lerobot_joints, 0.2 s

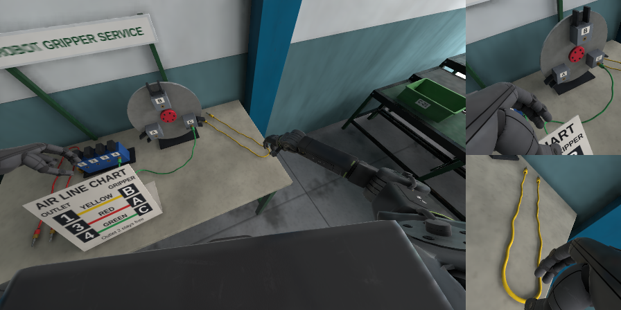R joints 33 48 -58 90 -141 41 -155, 535 -235 61, 0 0 -100, 95 33 0, 27, tips 13 20 105, 20 59 106, 5 59 105, -9 34 56, -18 33 50. L joints 109 112 -102 126 94 -64 37, 359 389 344, -6 -47 -88, -96 -22 19, 27, tips 12 -20 104, 20 -59 105, 5 -59 105, -8 -33 55, -18 -33 50. Torso joints 865. Base. Camera 121 -7 701, 53 -6 -84, -12 -99 0
{"right_j1.pos": 32.7, "right_j2.pos": 47.8, "right_j3.pos": -57.8, "right_j4.pos": 89.6, "right_j5.pos": -140.9, "right_j6.pos": 40.9, "right_j7.pos": -155.1, "right_grip.pos": 33, "right_thumb_x.pos": 12.7, "right_thumb_y.pos": 19.7, "right_thumb_z.pos": 104.6, "right_index_x.pos": 19.5, "right_index_y.pos": 58.9, "right_index_z.pos": 105.7, "right_middle_x.pos": 5.2, "right_middle_y.pos": 59.2, "right_middle_z.pos": 105.4, "right_ring_x.pos": -8.5, "right_ring_y.pos": 33.8, "right_ring_z.pos": 55.7, "right_little_x.pos": -17.9, "right_little_y.pos": 32.6, "right_little_z.pos": 50.3, "left_j1.pos": 109.2, "left_j2.pos": 112.5, "left_j3.pos": -102.2, "left_j4.pos": 126.4, "left_j5.pos": 94.2, "left_j6.pos": -63.9, "left_j7.pos": 37.4, "left_grip.pos": 33, "left_thumb_x.pos": 12.4, "left_thumb_y.pos": -19.6, "left_thumb_z.pos": 104.0, "left_index_x.pos": 19.6, "left_index_y.pos": -59.2, "left_index_z.pos": 105.2, "left_middle_x.pos": 5.2, "left_middle_y.pos": -59.1, "left_middle_z.pos": 104.9, "left_ring_x.pos": -8.4, "left_ring_y.pos": -33.3, "left_ring_z.pos": 55.4, "left_little_x.pos": -18.1, "left_little_y.pos": -33.3, "left_little_z.pos": 50.0, "t1.pos": 865.1, "forward.pos": 0.0, "left.pos": 0.0, "turn_left.pos": 0.0}

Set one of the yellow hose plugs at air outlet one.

{"right_j1.pos": 32.2, "right_j2.pos": 46.4, "right_j3.pos": -58.5, "right_j4.pos": 86.8, "right_j5.pos": -141.2, "right_j6.pos": 38.7, "right_j7.pos": -156.1, "right_grip.pos": 26, "right_thumb_x.pos": 12.7, "right_thumb_y.pos": 24.7, "right_thumb_z.pos": 104.6, "right_index_x.pos": 19.5, "right_index_y.pos": 53.9, "right_index_z.pos": 105.7, "right_middle_x.pos": 5.2, "right_middle_y.pos": 54.2, "right_middle_z.pos": 105.4, "right_ring_x.pos": -8.6, "right_ring_y.pos": 33.6, "right_ring_z.pos": 55.8, "right_little_x.pos": -17.2, "right_little_y.pos": 32.7, "right_little_z.pos": 50.4, "left_j1.pos": 109.2, "left_j2.pos": 112.4, "left_j3.pos": -102.2, "left_j4.pos": 126.3, "left_j5.pos": 94.2, "left_j6.pos": -63.9, "left_j7.pos": 37.4, "left_grip.pos": 34, "left_thumb_x.pos": 12.6, "left_thumb_y.pos": -19.2, "left_thumb_z.pos": 104.0, "left_index_x.pos": 19.4, "left_index_y.pos": -60.0, "left_index_z.pos": 105.2, "left_middle_x.pos": 5.0, "left_middle_y.pos": -59.9, "left_middle_z.pos": 104.9, "left_ring_x.pos": -8.4, "left_ring_y.pos": -33.3, "left_ring_z.pos": 55.4, "left_little_x.pos": -17.9, "left_little_y.pos": -33.3, "left_little_z.pos": 50.1, "t1.pos": 865.1, "forward.pos": 0.1, "left.pos": 0.0, "turn_left.pos": 0.0}
